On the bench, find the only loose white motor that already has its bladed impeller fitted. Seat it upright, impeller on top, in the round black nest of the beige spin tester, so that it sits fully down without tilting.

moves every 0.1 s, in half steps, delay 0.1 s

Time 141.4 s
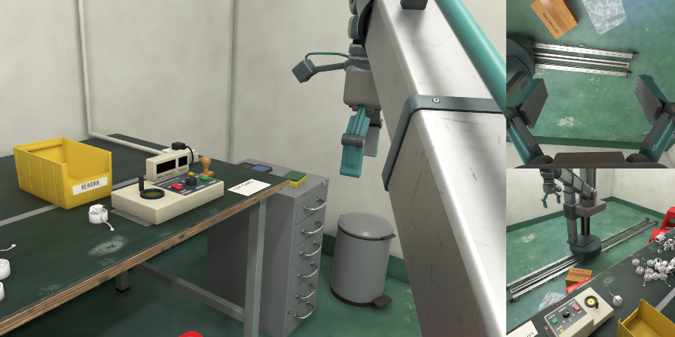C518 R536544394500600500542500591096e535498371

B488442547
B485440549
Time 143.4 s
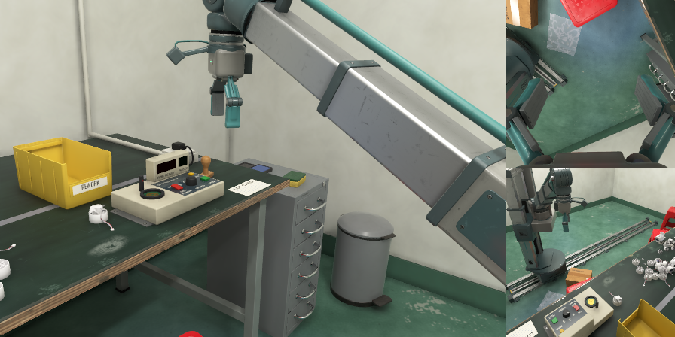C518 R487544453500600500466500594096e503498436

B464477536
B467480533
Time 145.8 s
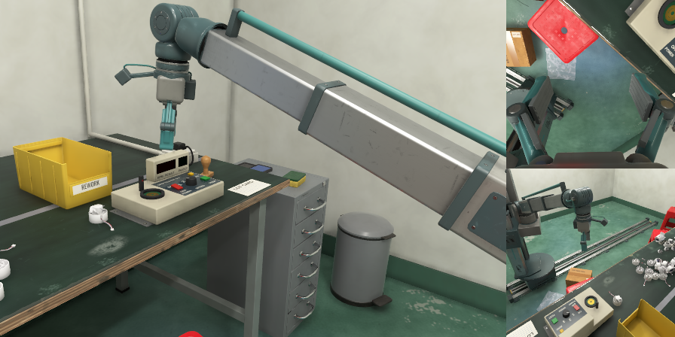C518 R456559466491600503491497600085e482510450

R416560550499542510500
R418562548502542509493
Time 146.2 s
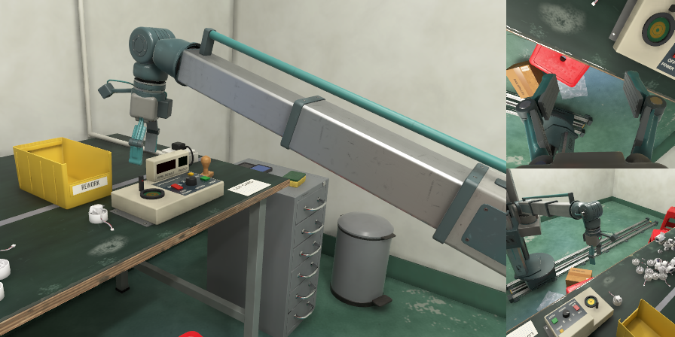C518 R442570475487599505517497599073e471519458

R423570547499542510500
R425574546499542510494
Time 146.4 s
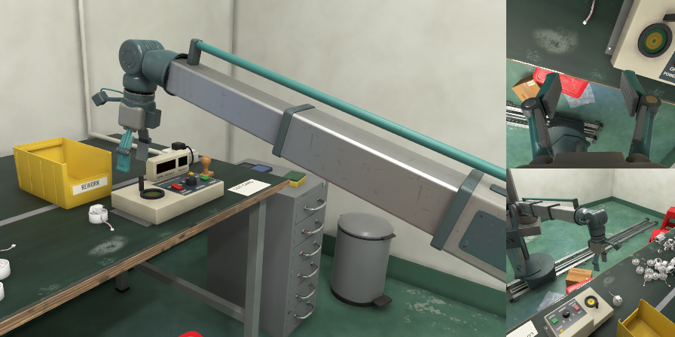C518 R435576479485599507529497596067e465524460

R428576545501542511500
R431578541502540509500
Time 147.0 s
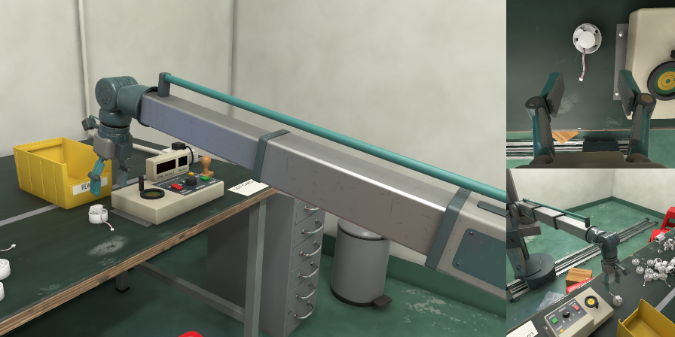C518 R418594489482598513557500582062e450541468

hold
hold
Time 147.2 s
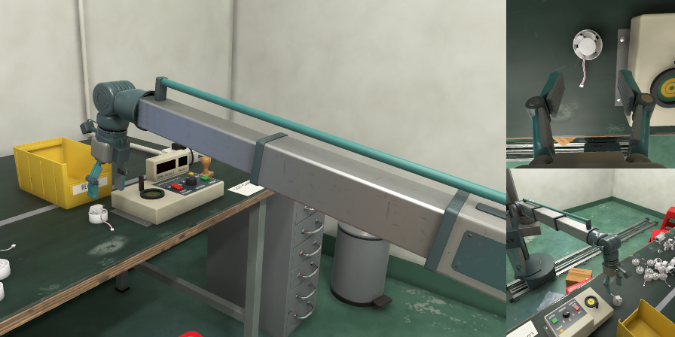C518 R417596490482597513558500582062e448544469

hold
R488520505
R476542512
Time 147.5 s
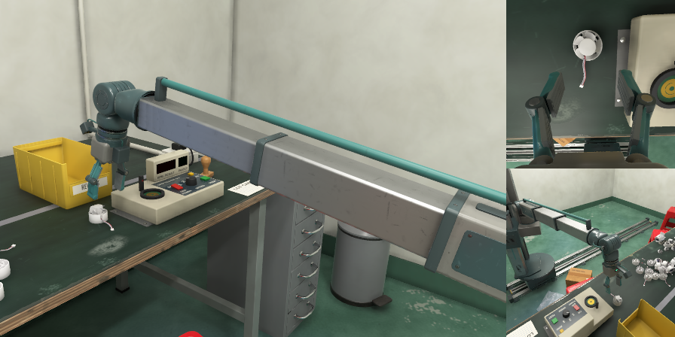C518 R417596490482597513557500582062e448544469

R466566518
R466572518
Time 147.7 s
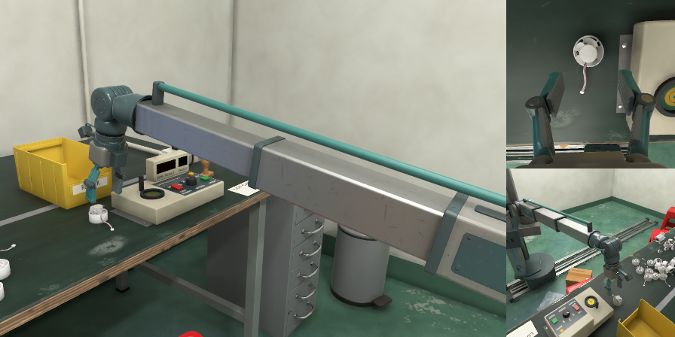C518 R415600491482597513557500582062e447546469

R474562514
R483548510500500500476
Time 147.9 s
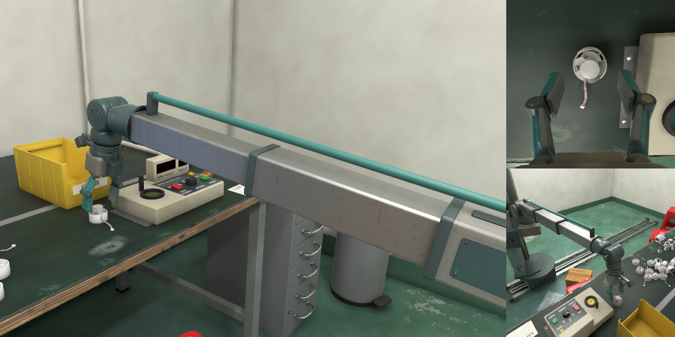C518 R412606493482597513557500582062e444552471

R493530504
R497516503
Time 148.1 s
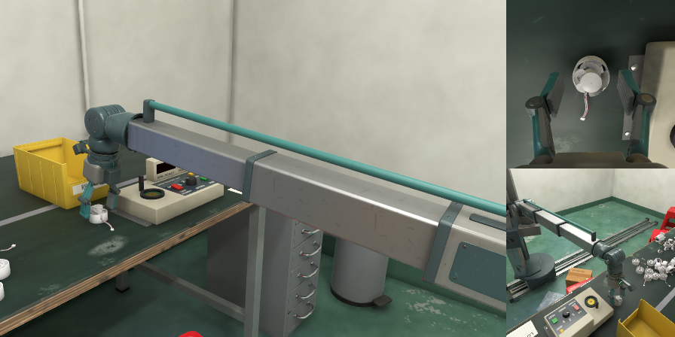C518 R410610493482597513557500582062e442556472

R500506500
R500504500
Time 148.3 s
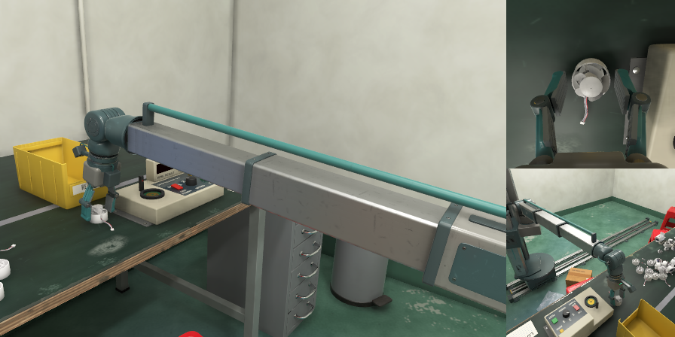C518 R410612494482597513557500582049e441558472

hold
hold
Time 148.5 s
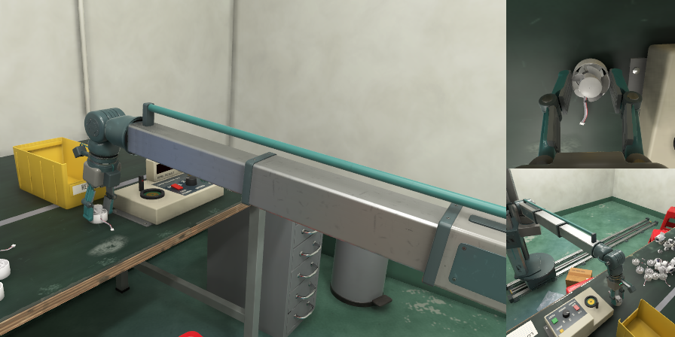C518 R410612494482597513557500582042e441558472

R500502500500500500495
hold
hold
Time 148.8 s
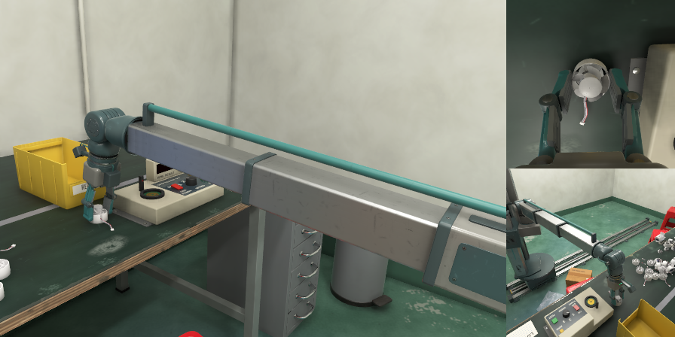C518 R410612494482597513557500582042e441558472

R500476500
R500446500
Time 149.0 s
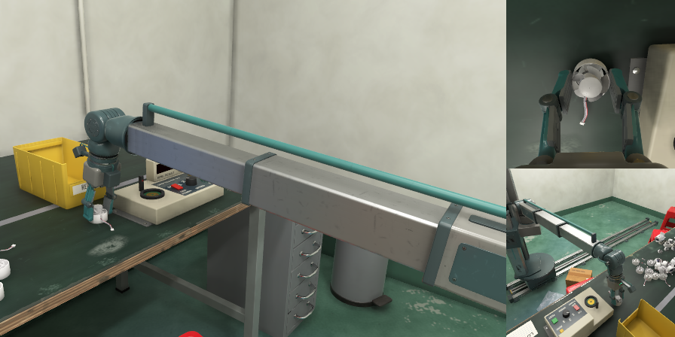C518 R410612494482597513557500582042e441558472

R502410501
R507392504
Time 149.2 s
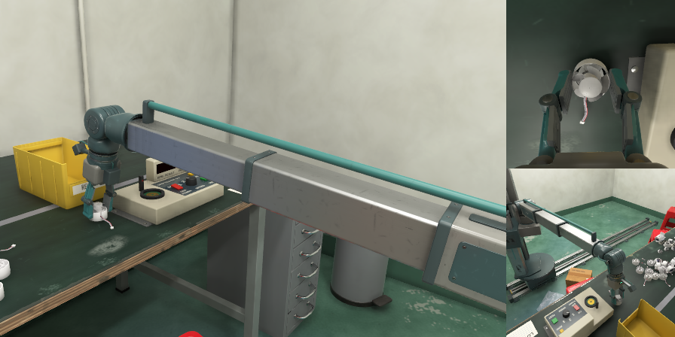C518 R410608494482597513557500582042e441555472

R529396516
R554410529
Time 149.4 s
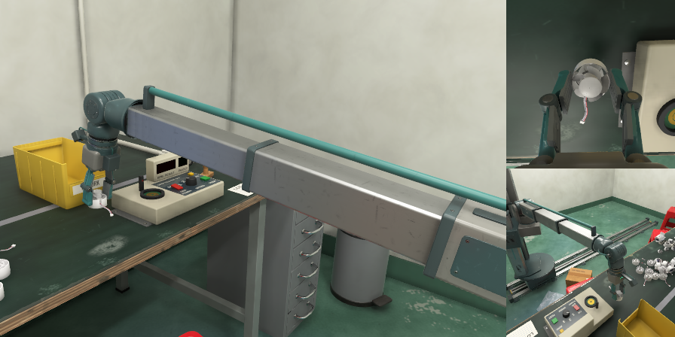C518 R411599494482597513557500582042e442547473

R582444541
R598474550
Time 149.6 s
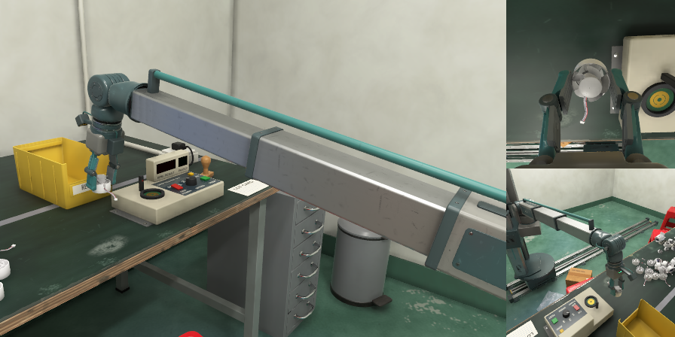C518 R414591496482597513557500582042e445539474

R606496554
R605502555
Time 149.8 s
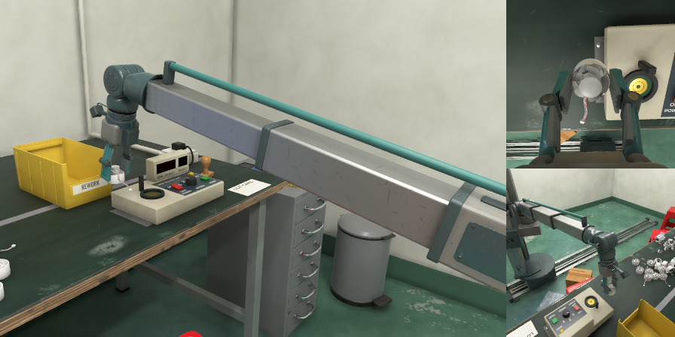C518 R423587500482597513557500582042e453536478

R591502547
R572502538
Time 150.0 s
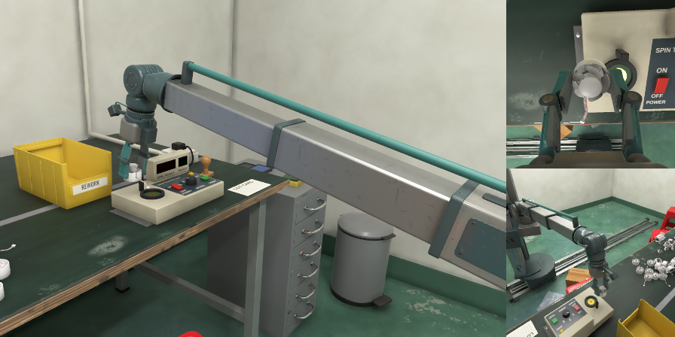C518 R432588505481597513557500582042e462537482

R544500522
hold
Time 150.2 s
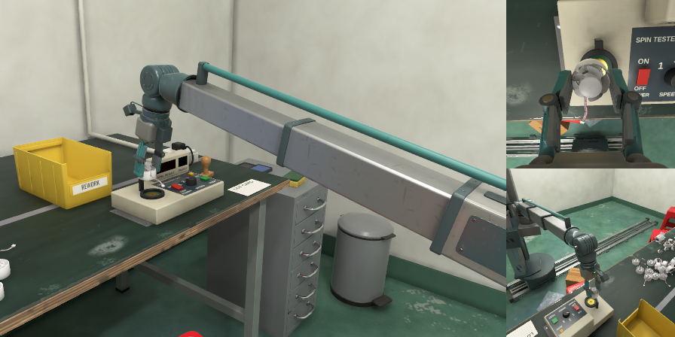C518 R439588508481597513557500582042e468537485

hold
hold
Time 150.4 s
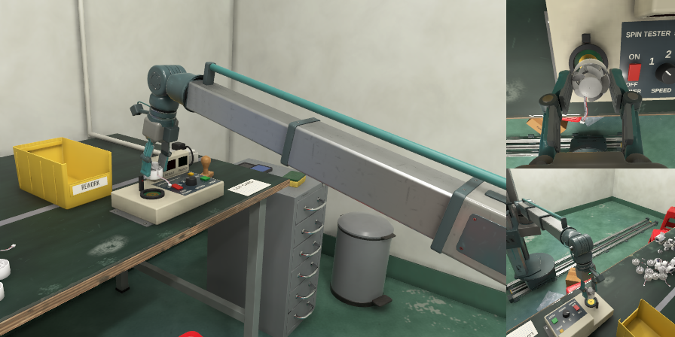C518 R442588510481597513557500582042e471537486

R494520498
R490538497
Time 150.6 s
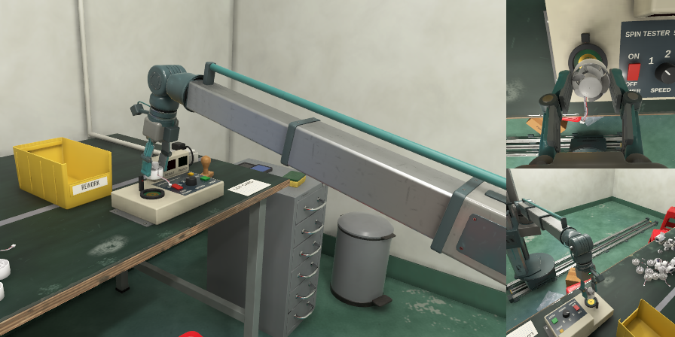C518 R441588510482597513557500582042e471537486

R490552497
R494552498
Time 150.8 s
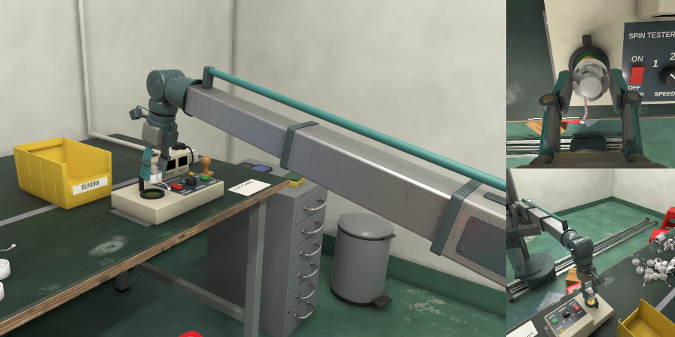C518 R440592510482597513557500582042e470539486

R499542498
R498532499
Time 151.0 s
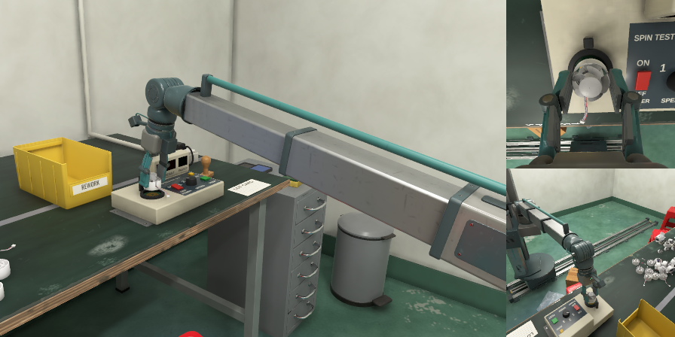C518 R440596510482597513557500582042e469543486

R498520499
R500516500
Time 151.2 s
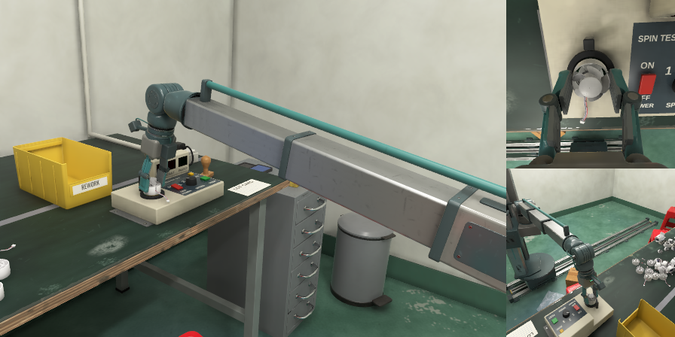C518 R440599509482597513557500582042e469546486

hold
hold
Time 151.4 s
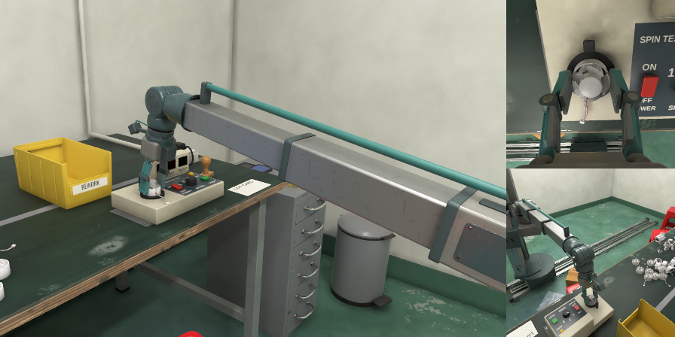C518 R440600509482597513557500582042e469547486

hold
R500502500500500500512
hold
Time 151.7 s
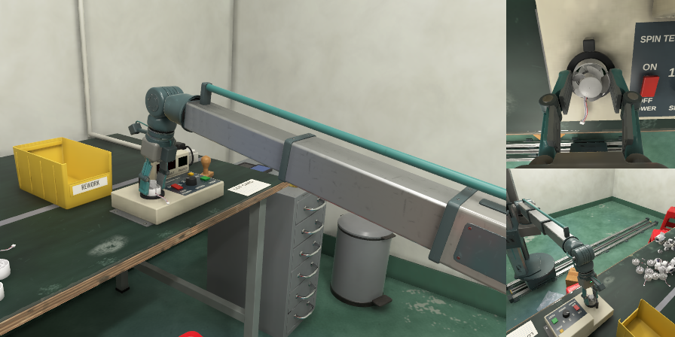C518 R440600509482597513557500582042e469548486

hold
hold
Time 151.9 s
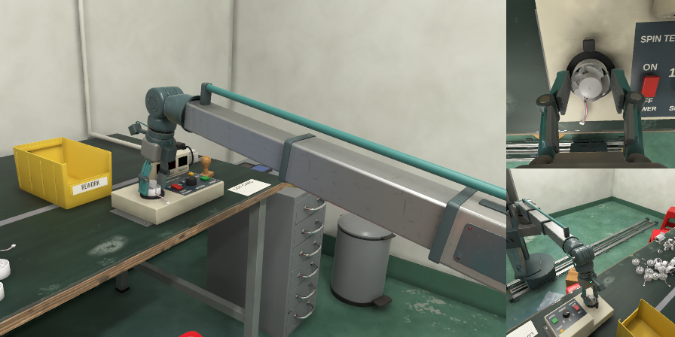C518 R440600509482597513557500582051e469548486

R500496500500500500512
R500470500
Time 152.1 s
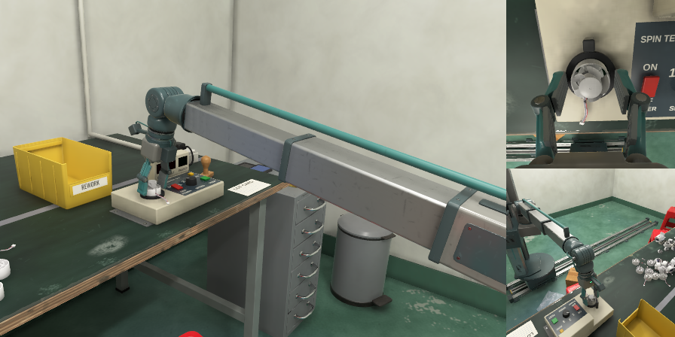C518 R440600509482597513557500582056e469548486

R502438499500500500528
R513408491
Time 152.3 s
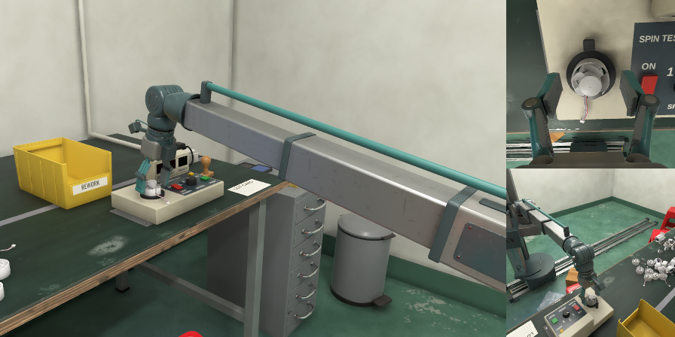C518 R440598509482597513557500582068e469547486

R526394482500500500524
R538404475
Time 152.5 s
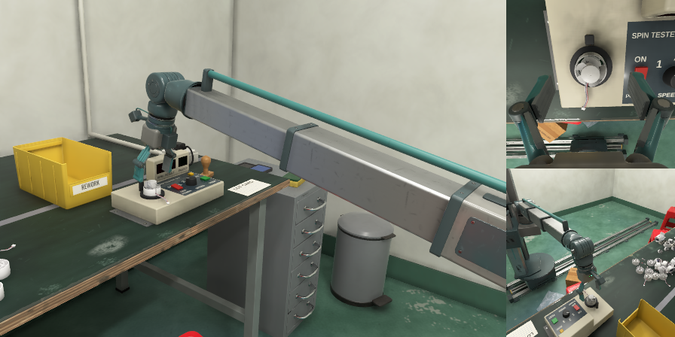C518 R441589509482597513557500582089e470540485

R541422472
R530454479
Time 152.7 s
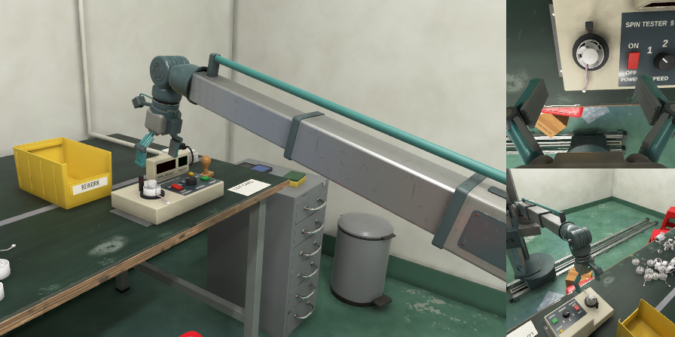C518 R445581506482597513557500582096e473532484

hold
hold
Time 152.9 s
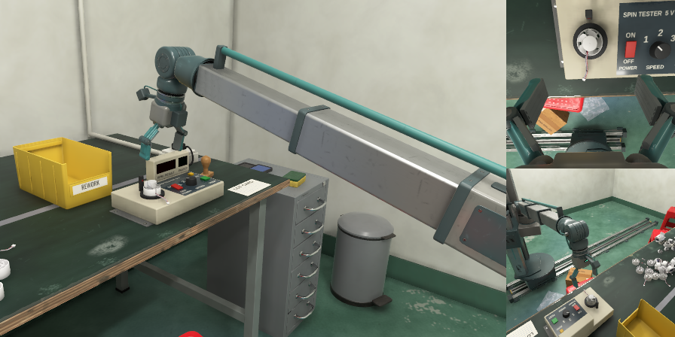C518 R447577504481597513557500582096e476527481

hold
hold
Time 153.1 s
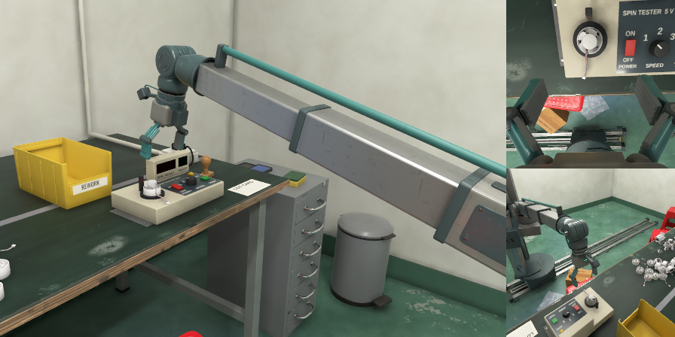C518 R447577504482597513557500582096e476527481

hold
hold
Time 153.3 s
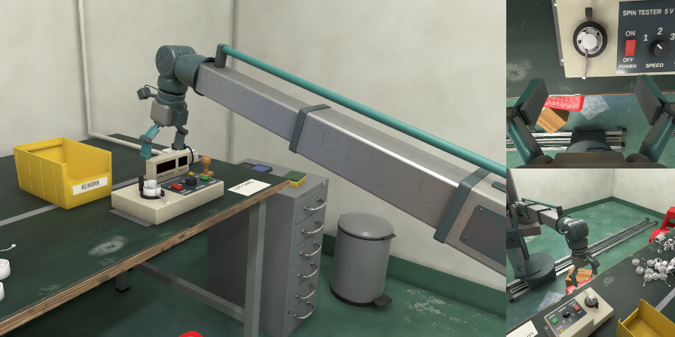C518 R447577504482597513557500582096e476527481

hold
hold
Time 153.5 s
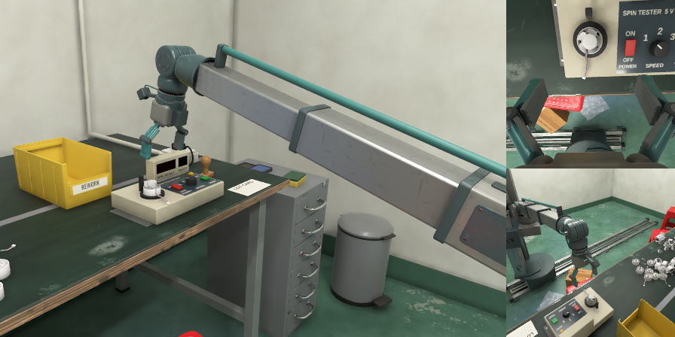C518 R447577504482597513557500582096e476527481

hold
hold
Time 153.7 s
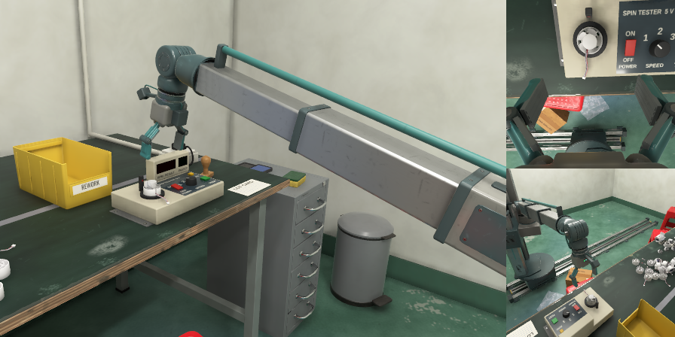C518 R447577504482597513557500582096e476527481

done
